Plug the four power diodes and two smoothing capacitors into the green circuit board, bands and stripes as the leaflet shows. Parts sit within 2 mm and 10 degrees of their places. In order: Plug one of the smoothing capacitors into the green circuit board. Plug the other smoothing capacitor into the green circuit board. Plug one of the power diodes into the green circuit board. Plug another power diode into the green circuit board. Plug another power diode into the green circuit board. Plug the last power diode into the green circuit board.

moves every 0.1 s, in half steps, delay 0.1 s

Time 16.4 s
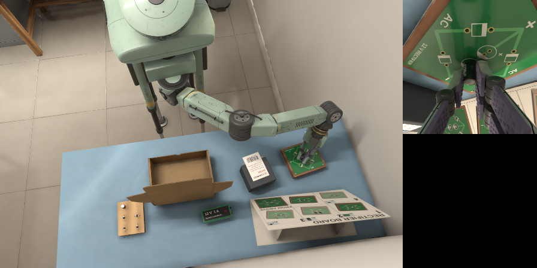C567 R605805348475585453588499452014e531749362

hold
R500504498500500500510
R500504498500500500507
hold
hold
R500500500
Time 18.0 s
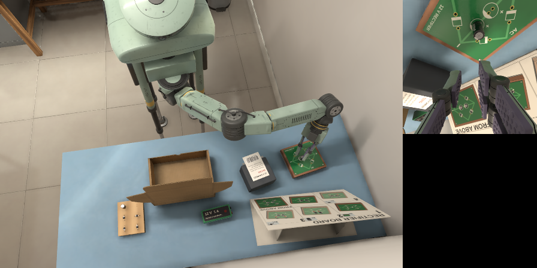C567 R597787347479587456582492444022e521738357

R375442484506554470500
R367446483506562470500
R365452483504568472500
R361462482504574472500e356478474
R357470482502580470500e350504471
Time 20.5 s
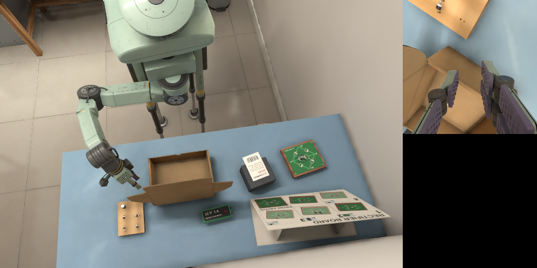C567 R422786316527595486446527579028e376762403

R444540434527522513500e523472428
R470534436524516519500e532460419
R491524446518510518500e533460430
R505516460512504516500e529466445
R509508477e518476470
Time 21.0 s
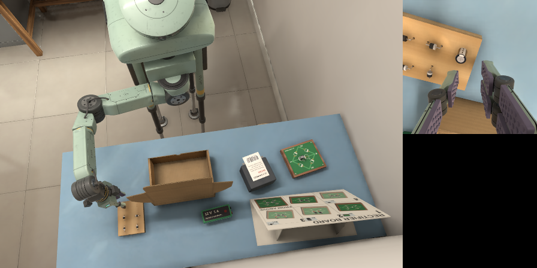C567 R408796301517598503462504592028e382756385

R505502491501500506500
hold
R502498498
hold
R502512498
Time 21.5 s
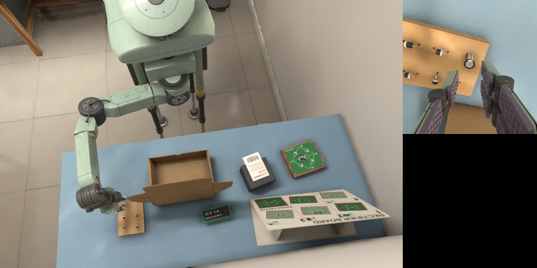C567 R409797298513599506462500593028e384753382

R502534500498498500500
R502546500
R500542500
R500530500
R500520500
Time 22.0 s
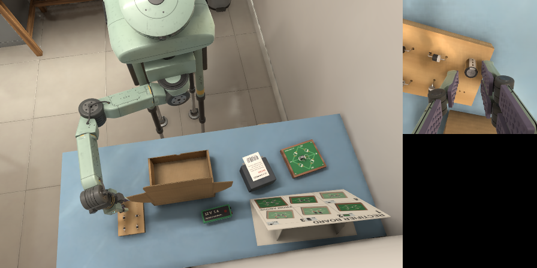C567 R409804298513599505461500592028e383756382

R500510500
hold
hold
R500500502500500500479
hold
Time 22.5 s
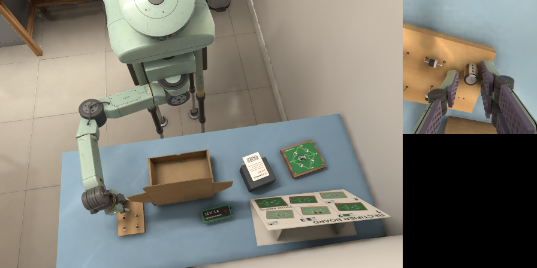C567 R409807298513599505461500592028e383758382

R500500500
hold
hold
hold
hold
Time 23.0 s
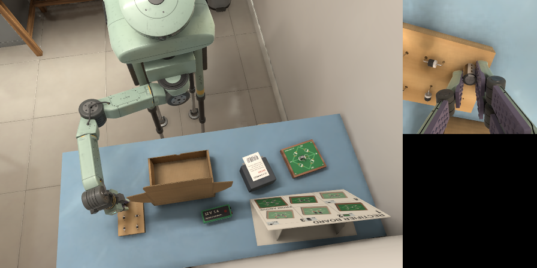C567 R409807298513599505461500592014e383758382

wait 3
R500496500
R500490500
R500480500
R500474500
R500462500
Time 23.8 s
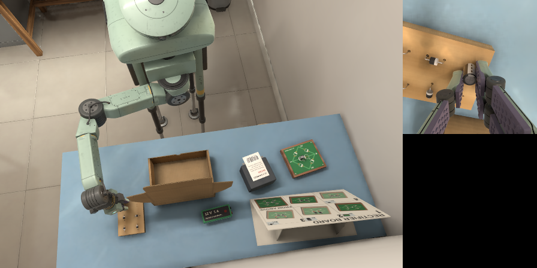C567 R409805298513599505461500592014e383757382

R499450504500500498500
R497446524497504494500
R496448548495506489500
R506448563494506485500
R523448569494506485500
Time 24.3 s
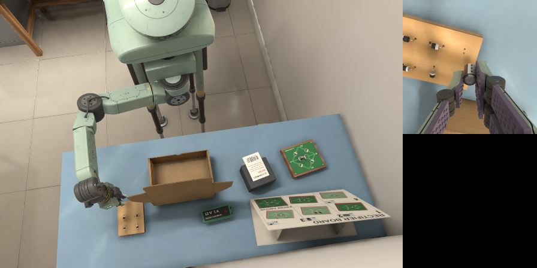C567 R409793303516599502463504593014e382752388

R548448567496506487500
R569448563497506492500
R592452554499504494500e499482524
R609456546
R622462540500500500500
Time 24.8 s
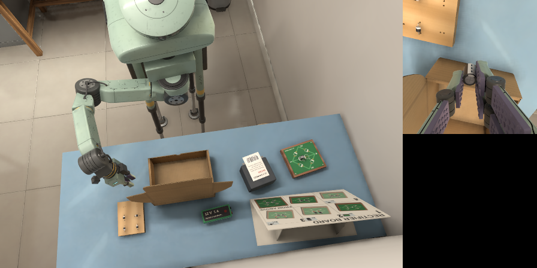C567 R422780319524597496469512594014e378748402

R632470537
R639476532502500502500
R644482528501500504500e536454442
R644486526501498504500e539476414
R644490526501498504500e546498391
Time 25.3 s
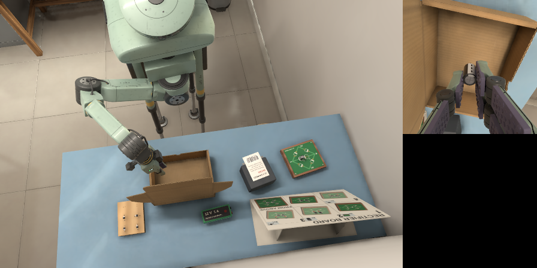C567 R456772327521598496469510595014e385737395

R644490524503496506500e562496379
R646492525503496506500e580488379
R644492522501494506500e595480387
R642494522501494506500e608480395
R646494523501494506500e624482399
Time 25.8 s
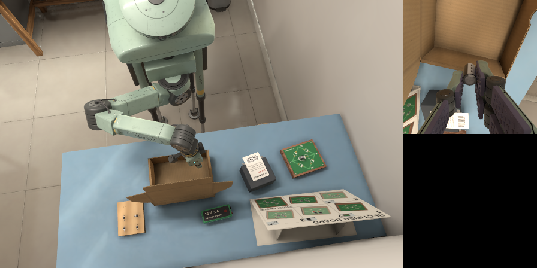C567 R492770333515599499466506594014e402733366

R644496522501494506500e632488410
R646496523501492504500e640482427
R643498520501492504500e643492439
R645500520501492504500e652504447
R647506521502492502500e652506461
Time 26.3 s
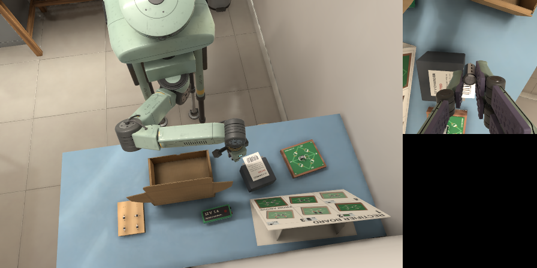C567 R529769339509600502460502591014e436729344

R643512520502494500500e643500482
R640518522502494500500e638504493
R642532522500492498500e637514501
R641544520500492498500e630526506
R635554519501492496500
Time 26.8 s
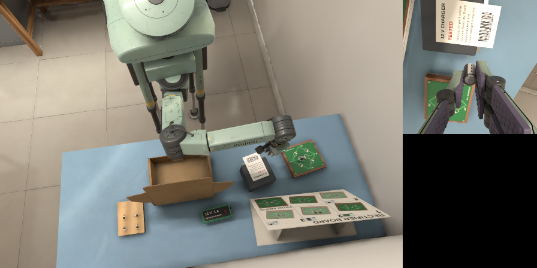C567 R566773345505600505454498589014e475730339

R633560519501492494500
R627566518501494494500
R617564517501494492500
R601558513499494492500
R583550511499494494500
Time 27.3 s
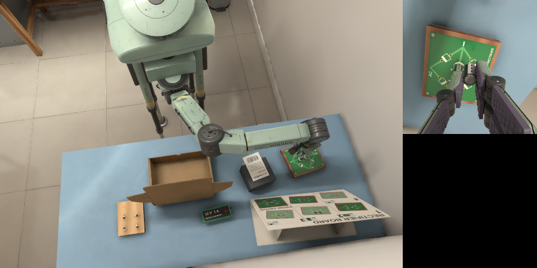C567 R599787350508599507448498585014e505740344

R558534507499496494500
R534520502
R514508498
hold
hold
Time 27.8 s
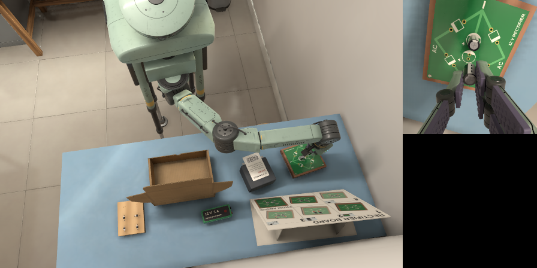C567 R613795352511599507446500584014e516746349

R500500498
R500502498
R500518498502498498500
R500532498
R500534498
R500526500
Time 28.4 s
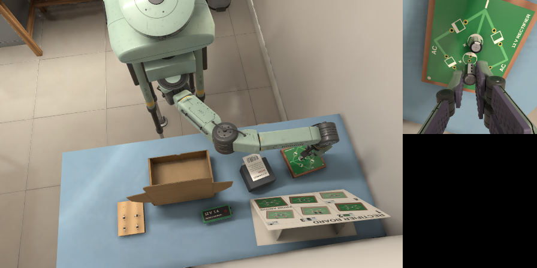C567 R613798351512599508445500583014e516748348

R500518500
R500512498
R500510500
R500510500
R500512500
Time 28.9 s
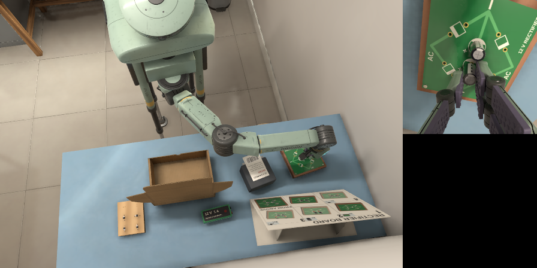C567 R613803351512599508445500583014e515750347

R500516498
hold
hold
hold
R500502498500500500510
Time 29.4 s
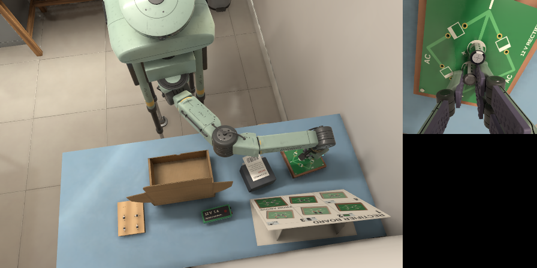C567 R613805351512599508445500583014e515751347

R500502498500500500507
hold
hold
R500494502
R500488502
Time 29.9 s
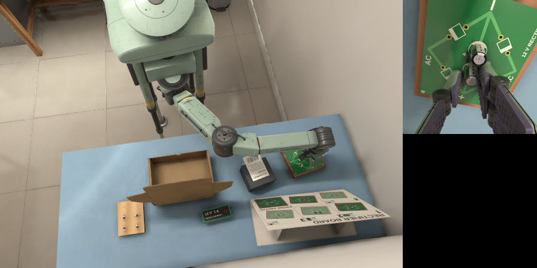C567 R613805351512599508445500583021e515751347

R500478502
R500468500
R500456500
R500446500
R482440498498500500500
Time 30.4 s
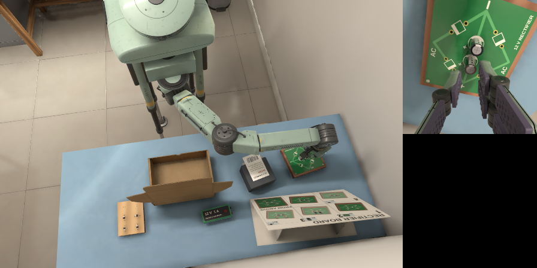C567 R613798351512599508445500583021e515748348

R450440494498498502500
R415438485498496504500
R391438482497496506500
R374438480495494505500e392460464
R363442481495494507500
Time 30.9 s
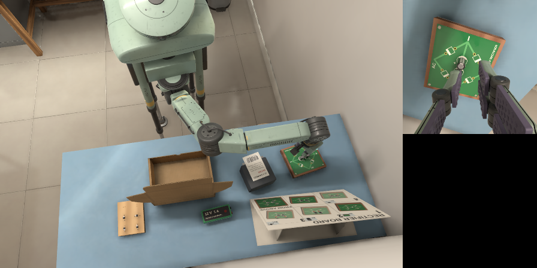C567 R595782349510599505443501582021e502738344

R360450478495494507500
R362462478495494505500
R358472478494492503500
R355482480494492501500e362496495
R355492480494494499500e357510500
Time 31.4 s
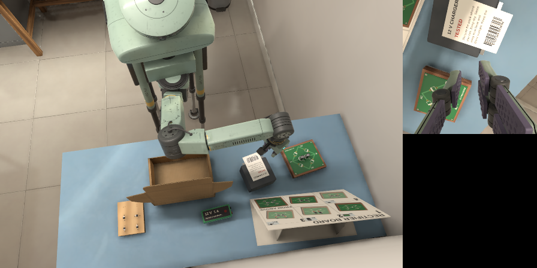C567 R559771344507600499438505578021e470730339

R356502478494494497500e352522507
R356506478493494495500e350530519
R354510477493494493500e349542531
R354512477493496493500e349554543
R354514477493496493500e356564554
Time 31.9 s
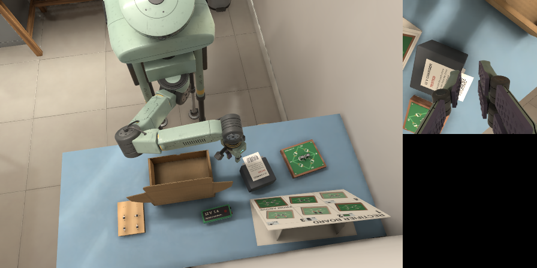C567 R522772339513599493435514574021e431736343

R356514478493496491500e362574567
R358514478493496491500e367554594
R358514478493498491500e375554609
R356514478493498491500e390552621
R354516475493496491500e408558623
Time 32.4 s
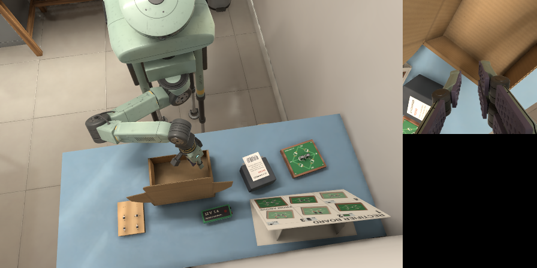C567 R485775333522597486434525571021e396751363

R358516476495496493500e429558614
R360516474497496496500e444544612
R358518472497494496500e461534600
R359520468496490498500e472512593
R360522462496484501500e481514570
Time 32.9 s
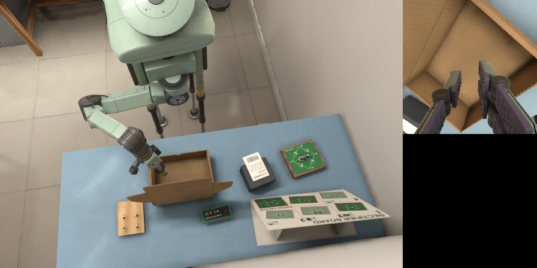C567 R448780327529594483433533567021e378765393

R363524452497480506500e493488541
R368528443499474508500e498488512
R380530432498468512500e506466487
R397530422500462514500e514464453
R421530409500458518500e523454432
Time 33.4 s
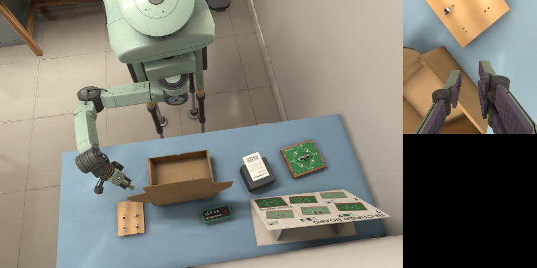C567 R415786313528595489418530549021e376763402

R444530398499454520500e534460406
R471528394499450524500
R495528393501450524500
R517528401499452526500
R529528417499458524500
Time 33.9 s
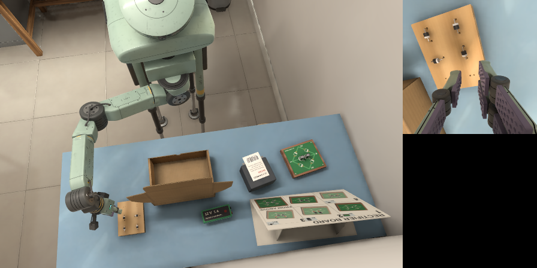C567 R405794288514599500402514511021e385756378

R532524436497466522500
R528516457496476516500
R517508478497486510500
R509502491497492506500
hold
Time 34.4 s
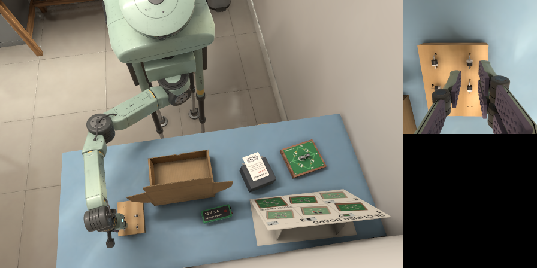C567 R411798276501600501401501487021e395754364

R500500500
hold
R500512500
R500534500
R500546500
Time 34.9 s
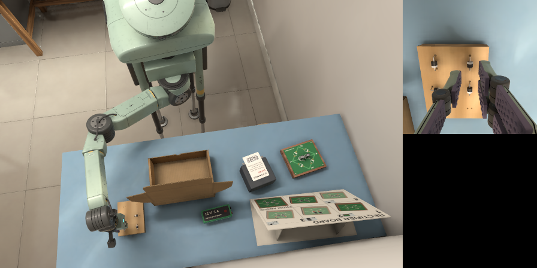C567 R411800276500600500401500487021e394754364

R500542500
R500530500
R500520500
hold
R500504500
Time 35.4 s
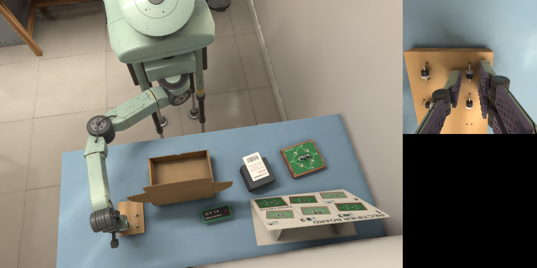C567 R411808276500600500401500487021e393759364

hold
R500500500500500500478
hold
hold
hold
hold
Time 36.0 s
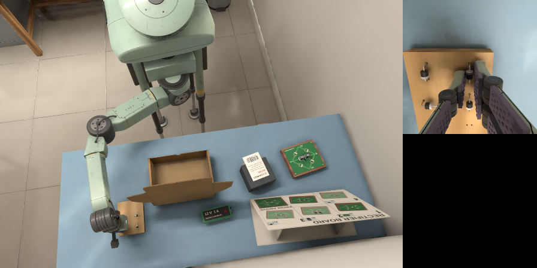C567 R411808276500600500401500487008e393759364

hold
hold
hold
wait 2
R500496500
R500490500
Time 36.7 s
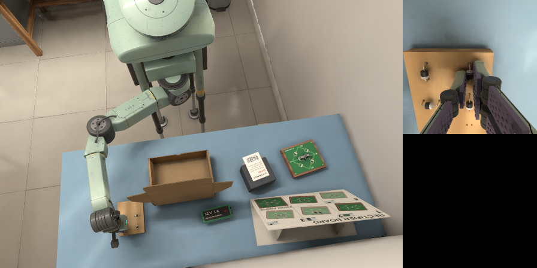C567 R411808276500600500401500487008e393759364

R500482500
R500474500
R500460498
R500448502500502498500
R487444523499504492500
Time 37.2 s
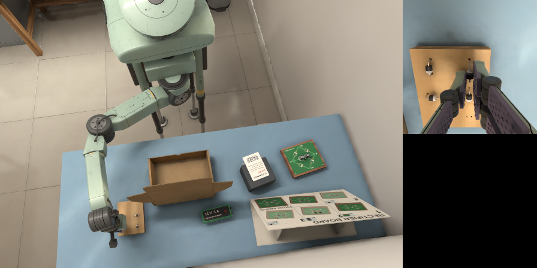C567 R410803276500600500401500487008e394756364

R472446545498506484500
R465448568497506477500
R471450583495506475500e450484592
R488452593491506475500e448486608
R506452599489504476500e454498611
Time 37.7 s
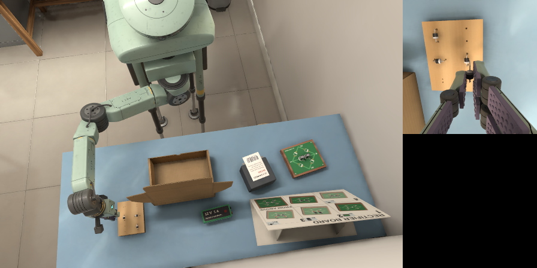C567 R405789289513599496401513491008e386752378

R530456599489500478500
R552460595488496482500
R578464584489490489500
R597468577489486493500
R615474565488482498500
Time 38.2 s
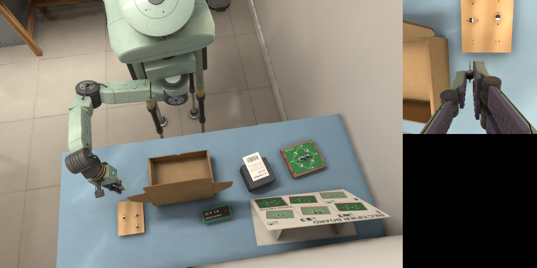C567 R415778313528595485404527488008e377753404

R628478556488478502500
R635482547487474506500
R642484542489470511500
R641488534492470513500e523464430
R645490530494470515500e536454410
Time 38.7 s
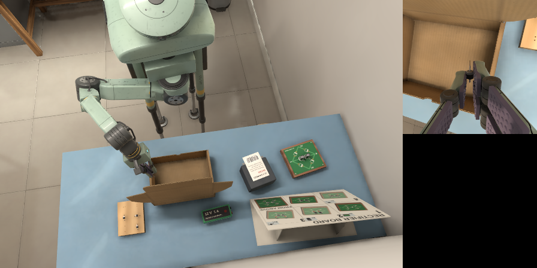C567 R446772327527594480408520466008e378749405

R646492526496470518500
R646492525497470520500e571438382
R645490520499470520500e590458358
R645492518502472518500e610480345
R647494517504474519500e632466362
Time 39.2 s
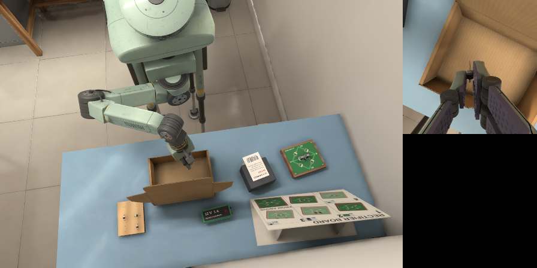C567 R483769333516597483418503443008e393735377

R643494516504478519500e644446399
R641494516504480519500e653440425
R639496514506480517500e659478421
R640500510506482515500e670520415
R644506510506484513500e672526433
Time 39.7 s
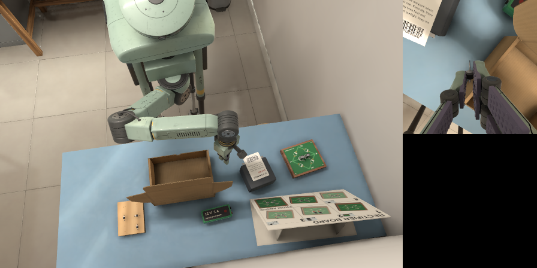C567 R520768337501599489431493428008e431725349

R644512510507486511500e666510465
R644518510507486509500
R642532508505486505500
R634546505504488501500
R634558505504488499500
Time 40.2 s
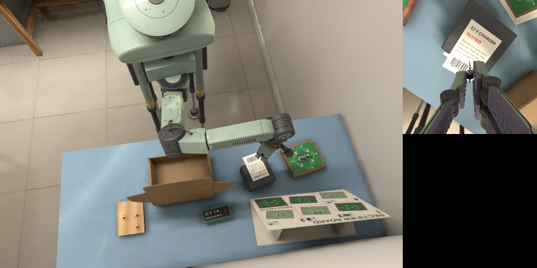C567 R557772340491600496443492419008e473729339

R628564504504488497500
R621568503503490492500
R613570502501492490500
R599564500501492490500
R579554500499492490500
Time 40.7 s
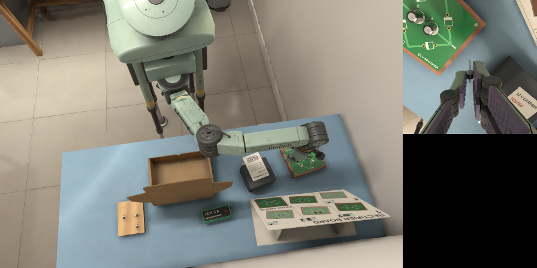C567 R589787342493600500451496413008e504740344

R555538499499494490500
R532524498499496492500
R515510496
hold
R500500498500500498500
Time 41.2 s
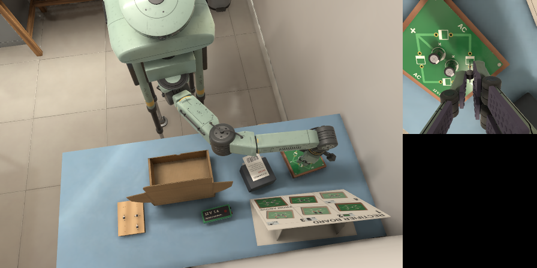C567 R602796342499600499455499411008e513746347

hold
hold
R500518498
R500534498500500502500
R500538498
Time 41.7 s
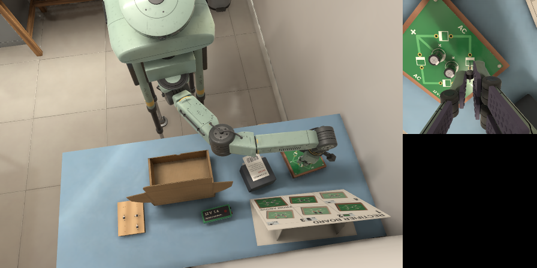C567 R602797342500600500455500411008e513747346

R502528500
R500516500
R500512500
R500510500
R500512500
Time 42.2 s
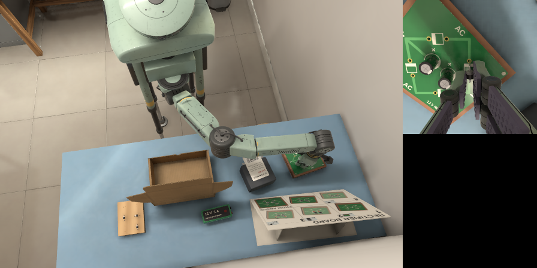C567 R602804341499600499455499411007e513750346

R500514500
R500514500
hold
hold
R500502498500500500510
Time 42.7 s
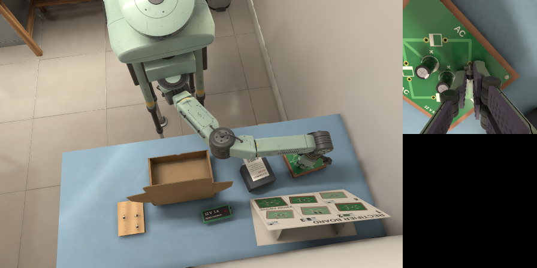C567 R602806342499600499455499411007e513751345

R500502498500500500507
hold
hold
R500498500
R500492500
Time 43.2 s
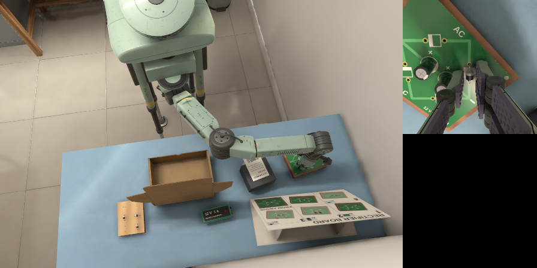C567 R603807341499600499455499411015e513751345

R500484500
R500472500
R500462502
R500452502
R496442501
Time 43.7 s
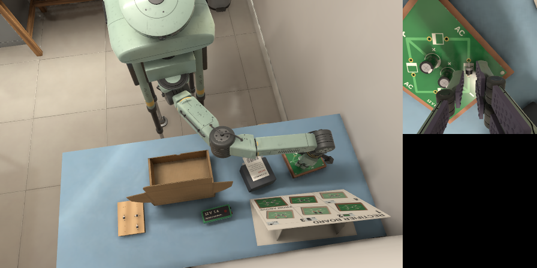C567 R602801341499600499455499411015e513749346

R470438496498504502500
R442436495498508504505
R412436493498512504500
R394434491496514503500
R378436489494518503500
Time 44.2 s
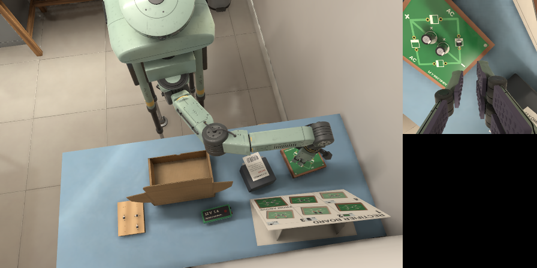C567 R592786341498600498450497413019e504740344

R374442490494520503500
R364450489494522503500e377462486
R362460491492524501500e377492482
R354470488490528499500e363502487
R354480488489530495500e355498500
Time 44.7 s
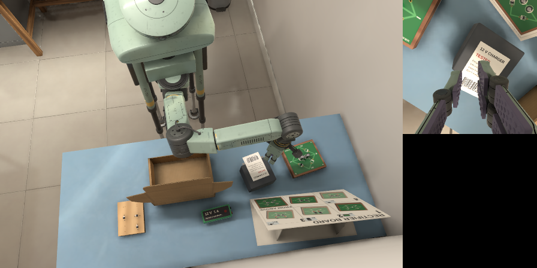C567 R559772339497599491436491424020e473730339

R356492488489532491500e347498515
R354500488487534488500e341506528
R353506485488536486500e335520542
R355510486490538483500e338534554
R359512484492538481500e342538571
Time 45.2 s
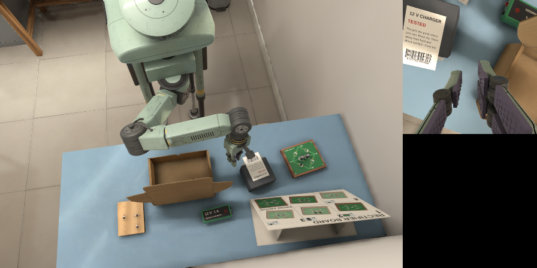C567 R522770336503598479416491447020e433731344

R361512482493538479500e348544588
R359514482493540479500
R357516482495542477500
R359518480499540476500
R360518478499540476500
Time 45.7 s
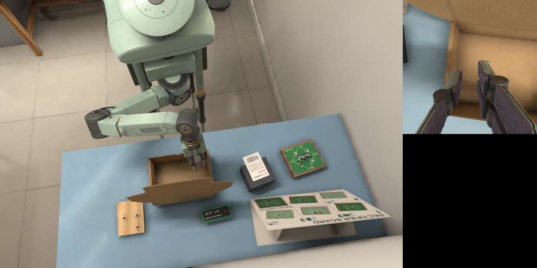C567 R486773331513594469403506479020e394746367

R358520476501538476500
R360522476503536478500e449594604
R358524474504534482500e462588592
R359526470508530485500e478564580
R362530462509522489500e485534571
